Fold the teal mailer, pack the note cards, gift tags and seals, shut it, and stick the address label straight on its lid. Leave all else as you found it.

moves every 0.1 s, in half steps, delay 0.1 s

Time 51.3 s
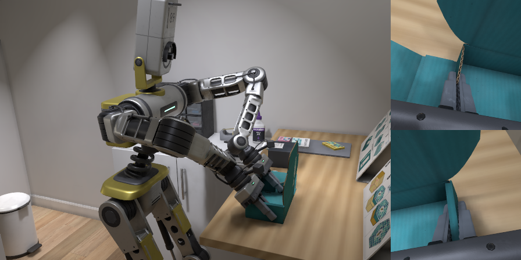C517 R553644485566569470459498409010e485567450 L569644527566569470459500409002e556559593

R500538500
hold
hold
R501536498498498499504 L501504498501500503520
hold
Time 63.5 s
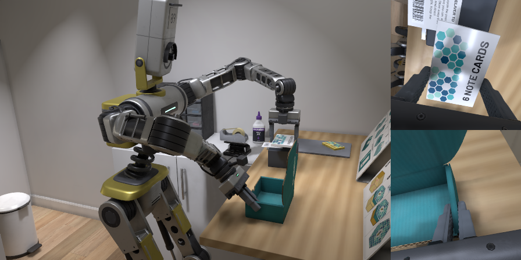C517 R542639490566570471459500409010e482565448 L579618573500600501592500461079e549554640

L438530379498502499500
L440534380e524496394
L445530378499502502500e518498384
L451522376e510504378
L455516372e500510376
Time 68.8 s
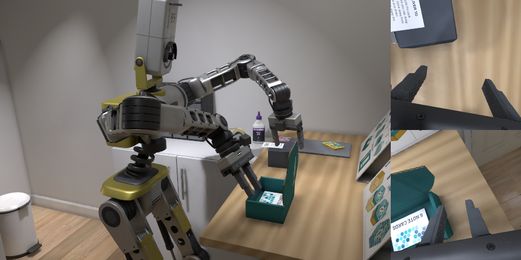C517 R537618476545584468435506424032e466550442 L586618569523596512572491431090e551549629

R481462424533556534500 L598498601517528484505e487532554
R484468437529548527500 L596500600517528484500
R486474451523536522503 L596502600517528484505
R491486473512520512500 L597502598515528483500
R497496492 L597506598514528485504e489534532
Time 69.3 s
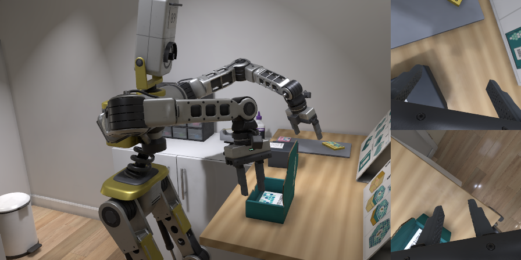C517 R532609458509598483408501461040e461549441 L613618596540590517550494414104e548555643

L594516599516526485500
L594526596513524486500
L594532594509516491500
L591536593
L579532576
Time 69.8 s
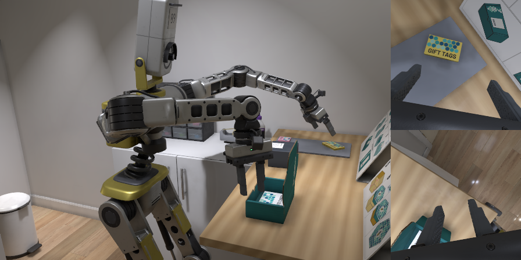C517 R532608456506598484407500464040e461549441 L638623622554582517530500405108e547563647

L562526556
L534514530499500497500
hold
hold
hold
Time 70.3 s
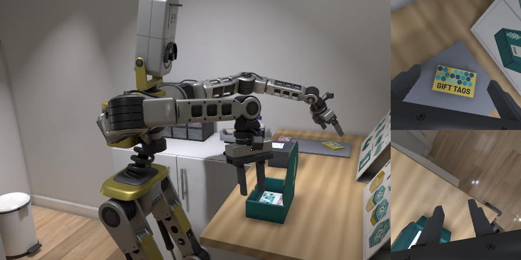C517 R532608457506598483407500464040e461549441 L651628636555582517530500405108e552569640

hold
hold
L502500496
hold
hold
hold
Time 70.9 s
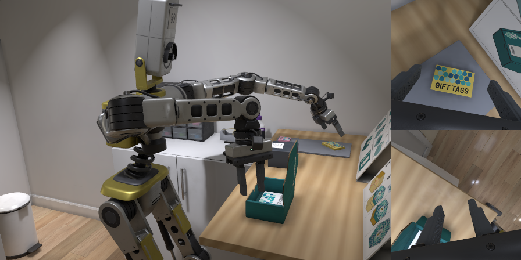C517 R532608456506598484407500464040e461549441 L651628635555582517530500405108e552569639

L499522497
L500546496
L502562496
L504562497
L501552498
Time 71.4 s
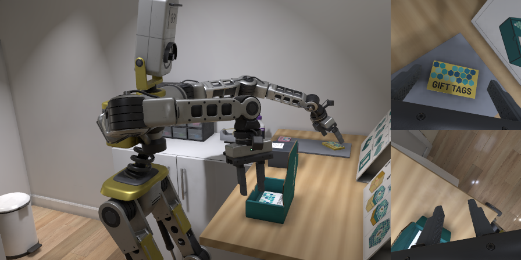C517 R532608457506598484407500464040e461549441 L651638634555582517530500405108e553573638

L500536500
L499518502
L500506500500502500478
hold
L500500500
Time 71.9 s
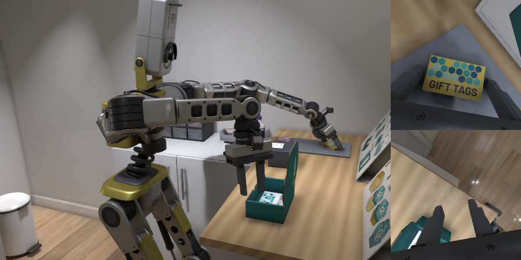C517 R532608456506598484407500464040e461549441 L652645634555582517529500404090e554578635

hold
L498494499
L499462497
L495426493
L471408473500502500500e481436540
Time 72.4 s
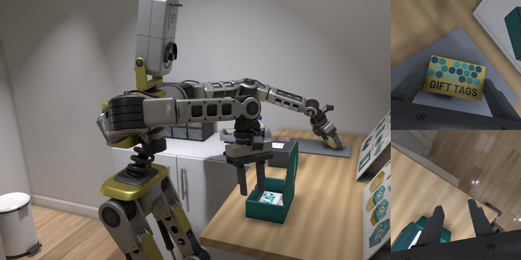C517 R532608457506598484407500464040e461549441 L652639633555582517529500404089e553576636

L449410449500506500500e469436551
L428428428500514500500
L412450411499522502500
L404468400499526502500
L401476397500528500500
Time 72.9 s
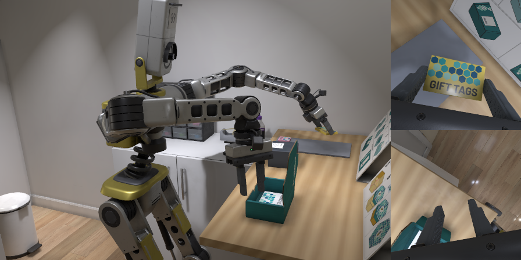C517 R532608457506598484407500464040e461549441 L634620616557582510517500402089e545563649

L399486396500528500500
L397494395499528502500e493490505
L397500395499528502500
L400500394500528500500
L400502394500528500500
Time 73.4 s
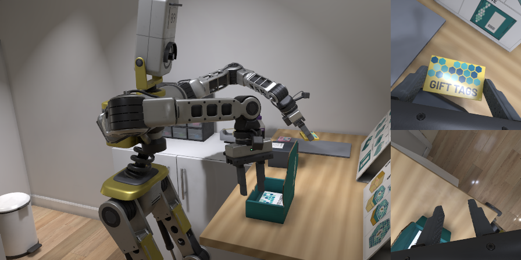C517 R532608456506598484407500464040e461549441 L607617589558582495492500400089e541561654

L398504393499528502500e523480462
L399508396501528503500
L401512397501528503500
L401522397499526502500
L403528398500524500500
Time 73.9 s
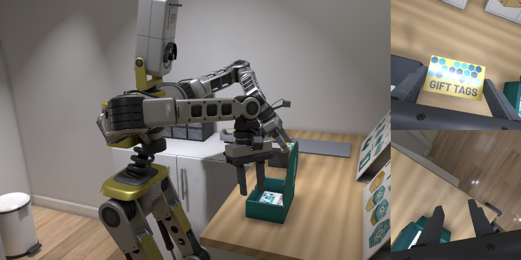C517 R532608457506598483407500464040e461549441 L580619562554582482468500405089e547557644

L413530391500516500500e542490380
L424526381e536492355
L437520372e524500345
L445516369e509510349
L456510383e494508370
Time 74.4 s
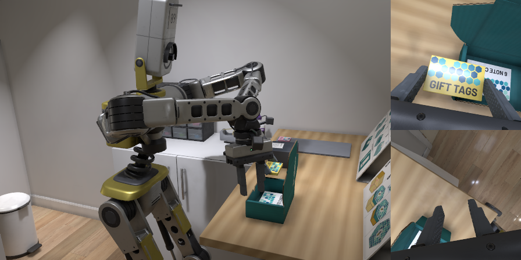C517 R532608456506598483407500464040e461549441 L560626531553582477459501409089e557555610

L467508407
R500500500 L480504444
L493502479
hold
hold
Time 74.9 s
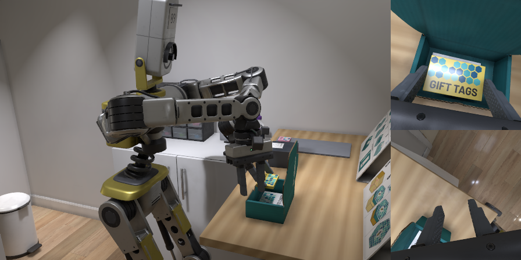C517 R532608456506598483407500464040e461549441 L553628514552582477459500409089e554557587

hold
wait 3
L501500503
hold
hold
hold
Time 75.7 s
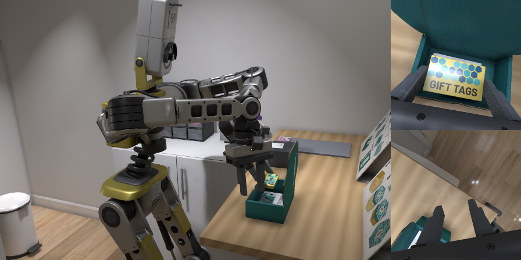C517 R532608456506598484407500464040e461549441 L554628515552582477459500409089e555557588

L508518484
L516540472
L516552477
L511554492
L505546498
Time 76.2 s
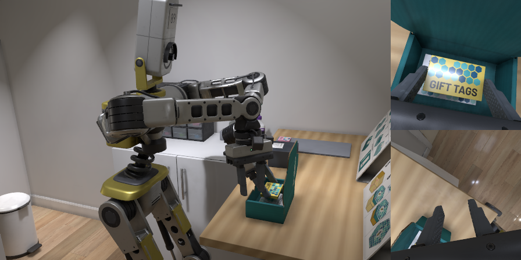C517 R532608456506598484407500464040e461549441 L556636510552582477459500409089e554562584

L502536501
L500522500
L500514500
L500508500
L500502500500500500509
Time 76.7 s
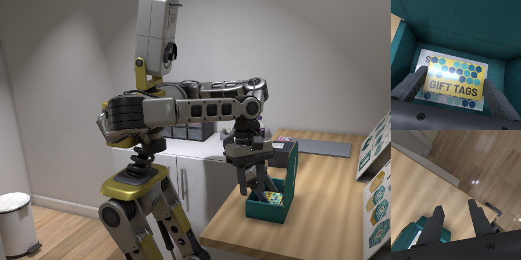C517 R532608456506598484407500464040e461549441 L557643510552582477459500409089e554567583

hold
hold
L500500500
L500496500
L497480501
L496460503
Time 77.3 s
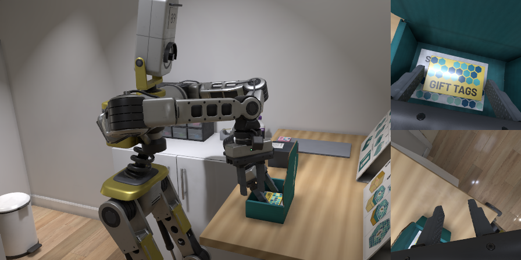C517 R532608456506598484407500464040e461549441 L557643510552582477459500409098e554567583

L494446504
L492440507
L495448538
L501460572
L519476607499498502500
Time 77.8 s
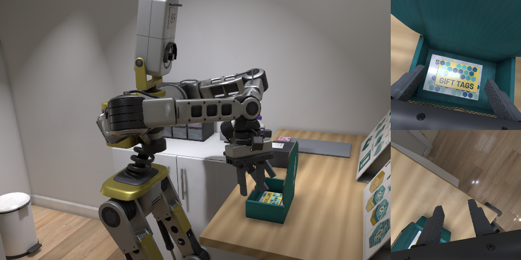C517 R532608456506598484407500464040e461549441 L555629516552582477459500409098e555559588

L537488631499490502500
L545490642497472507500
L546482640496452513500
L547472638494442517500e470492626
L547466638494440517500e459494622
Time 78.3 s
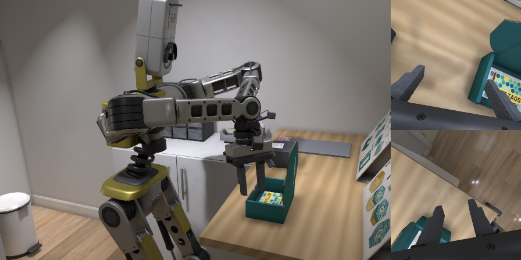C517 R532608456506598484407500464040e461549441 L565624550551585487482495402098e556556621

L546468640494440517500e450506618
L546476640494440517495e445518609
L548486641496440518500e444530597
L547494642496440518497e442530583
L549500643494440517500
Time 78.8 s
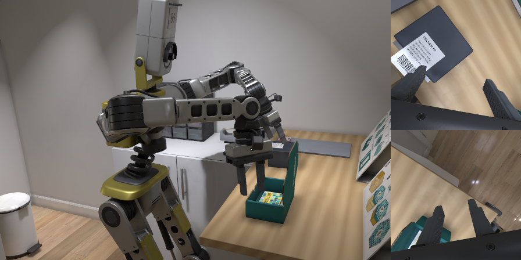C517 R532608456507598484407500464040e461549441 L578618587538592506537491407089e543559652

L547500642494440517497
L547502642494442517500
L547506642494442517496
L547518642496440518500
L546526640497444516500
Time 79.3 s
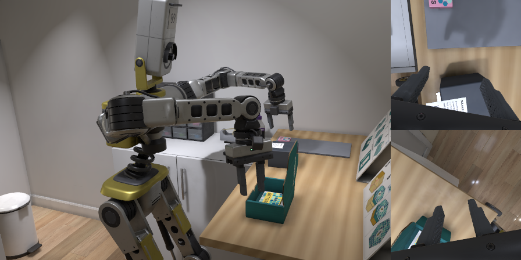C517 R532608456507598484407500464040e461549441 L590619625517598515580495440083e530568666

L547532638497464510500
L545536633
L539534617503496499500
L530526590e503496495
L519512549
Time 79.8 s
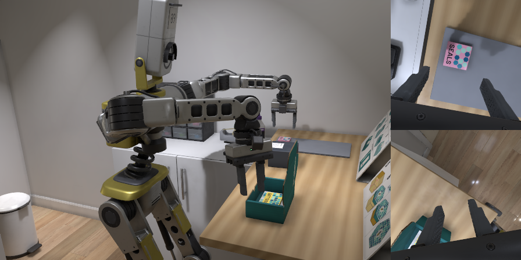C517 R532608457507598484407500464040e461549441 L601627659506599515592500460083e528571668

L510502516501502498500
hold
hold
hold
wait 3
L499500497
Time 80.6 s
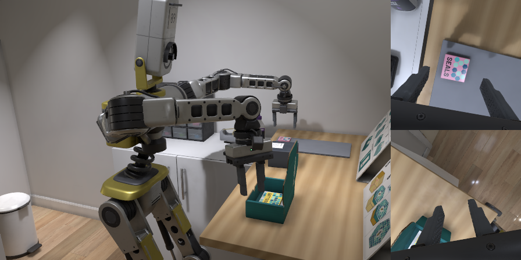C517 R532608456506598484407500464040e461549441 L603628662507598516591500459083e528570668

hold
L500500500
hold
L500512500
L498534499
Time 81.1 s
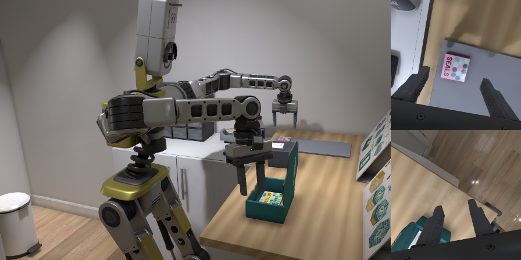C517 R532608456506598484407500464040e461549441 L603628662507598516591500459083e528570668

L498556499500500500491
L500566500
L500560500
L500546500
L501528498
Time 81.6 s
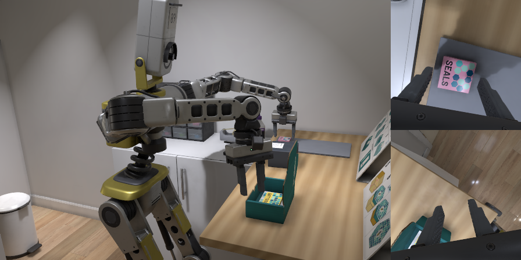C517 R532608456506598484407500464040e461549441 L602643662507598516591500460074e530571667

hold
L500502500500500500477
hold
hold
hold
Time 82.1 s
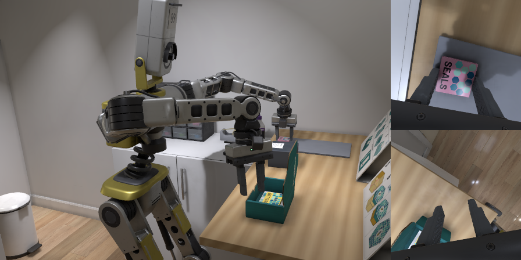C517 R532608456506598484407500464040e461549441 L602645662507598516591500459054e530572666

L500478500
L499442497
L493414477500504500500
L483402443500510500500
L470414410500524500500
L463440384500544500500
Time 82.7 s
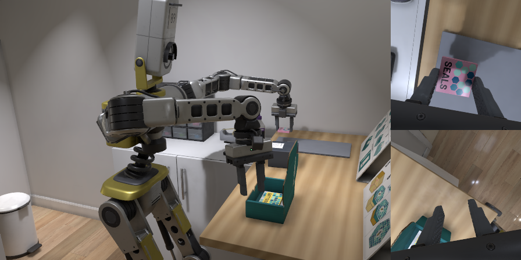C517 R532608456506598483407500464040e461549441 L601629656508599515590500456054e527571668

L458462371500556500500
L458472366499560502500
L457482364501562503500
L454492360501562503500e534474472
L454496360499560502500e540468464
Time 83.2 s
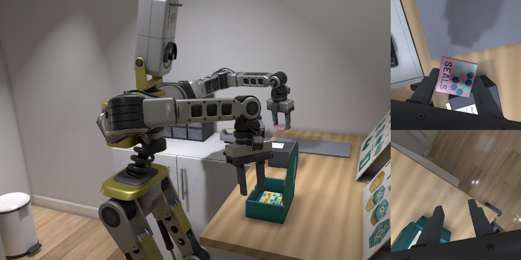C517 R532608456506598483407500464040e461549441 L590618624514598511560500420054e529568667

L456498361497560501500e548470452
L456502361499562502500e552470443
L456504361499562502500e555470431
L456506361499560502500e555474422
L456512361497560501500e553476412
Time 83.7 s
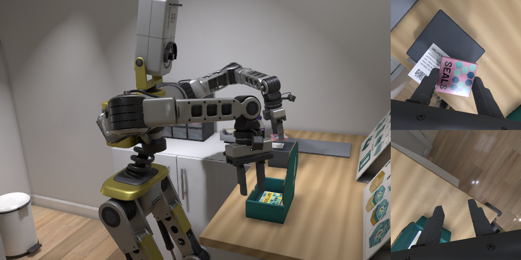C517 R532608456506598483407500464040e461549441 L578618587517598502508501400054e542560653

L457522364497558501500e550482402
L456530366498552499500
L458532366500538500500
L459530365
L457524364497504501500e520504361
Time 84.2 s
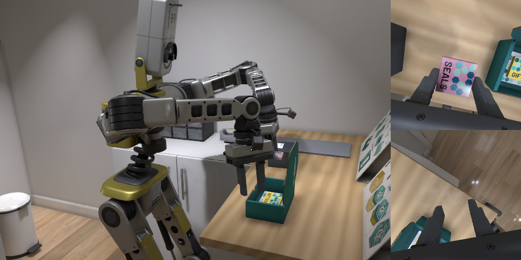C517 R532608456506598483407500464040e461549441 L566623551516599494461501408054e555557626

L455518363e506502363
L458514375e495504373
L465510397
L478506431
L491502469
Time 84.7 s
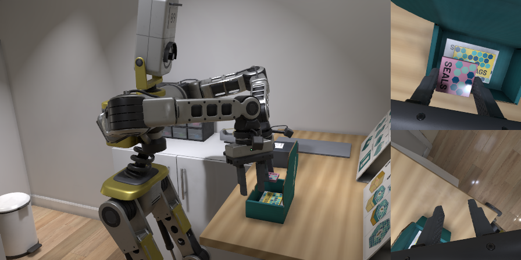C517 R532608456506598483407500464040e461549441 L555628518516599493459500409054e556558592

hold
hold
hold
hold
hold
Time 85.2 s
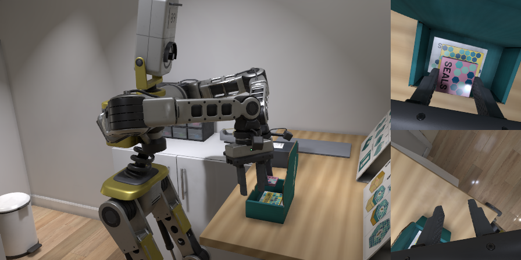C517 R532608456506598484407500464040e461549441 L553628514516598493459500409054e555558588

L502500501
hold
L502500501
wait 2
L509518486
L517534475
L516542477
L510540489
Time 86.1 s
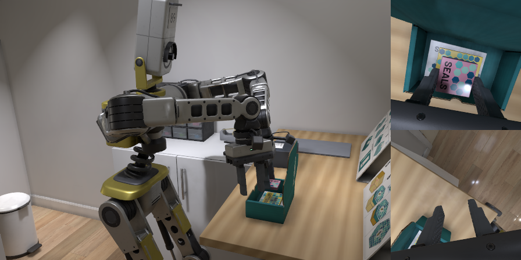C517 R532608456506598483407500464040e461549441 L555632512516599493459500409054e555561585

L504536497
L502532501
L502524501
L500514500
L500506500
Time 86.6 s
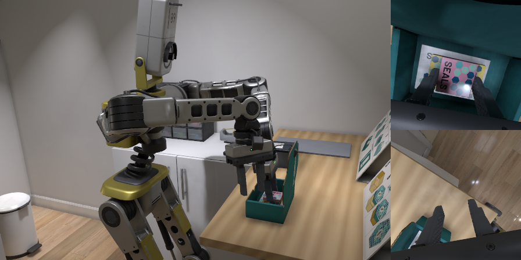C517 R532608456506598484407500464040e461549441 L557641510516599493459500409054e555566583

L500502500500500500509
hold
hold
hold
L500496500
L498478499
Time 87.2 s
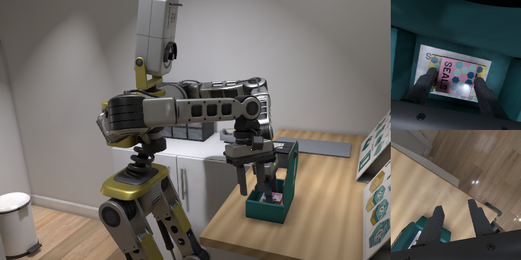C517 R532608456506598484407500464040e461549441 L557642510516599493459500409063e555567583

L496460500
L494452504
L492454507
L497460516
L501468530
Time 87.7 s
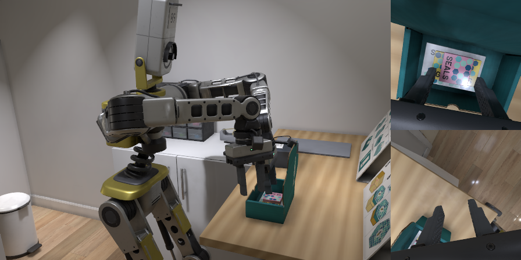C517 R532608456506598484407500464040e461549441 L556632511516598493459500409063e555562585

L506468543500494500500
L507462550499482502500
L511456550499456506500
R501500503 L516454545498432508494e498470537
R514496513 L520454541497418510500e495470529
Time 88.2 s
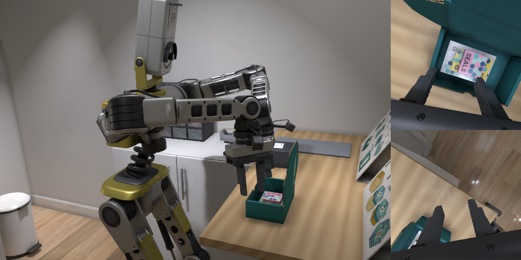C517 R532608456506598484407500464040e461549441 L557622522515599494474498403063e556556596

R526490528502504501500 L524450538497416510495
R539484543506524501500 L528450538497416510500
R546482551511548501500 L530452534497416510495
R548484552513564500500 L540456524497418510500
R551486551515572501500e559488544 L550464511497418510494
